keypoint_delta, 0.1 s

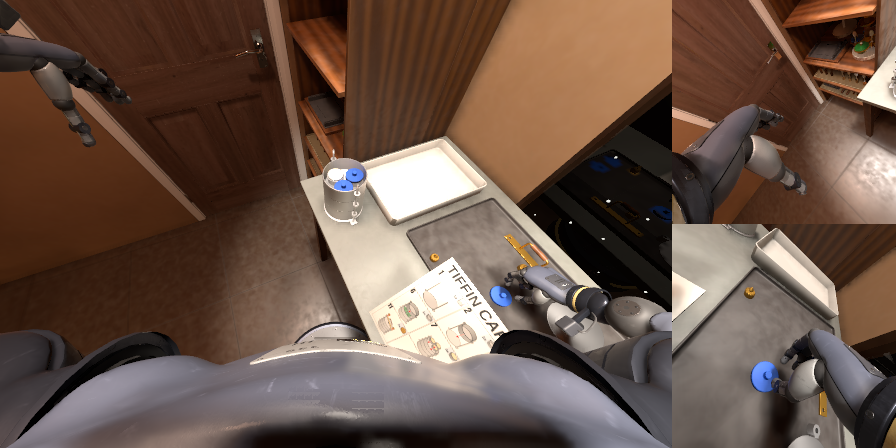R 486 619 153, 0 100 0, -28 0 96, 15, tips 15 26 124, 15 68 125, 7 44 75, -10 40 66, -22 39 60. L -403 242 361, 0 100 0, 1 0 -100, 96, tips 15 12 123, 21 -106 124, 4 -106 125, -13 -107 122, -28 -104 102. Base. Camera 1485, 0 86 51, 100 0 0

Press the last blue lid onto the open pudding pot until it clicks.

R500511499499499503502499494t500499500i500500500m500500500r500500500l500500500 L499501501 B500500500
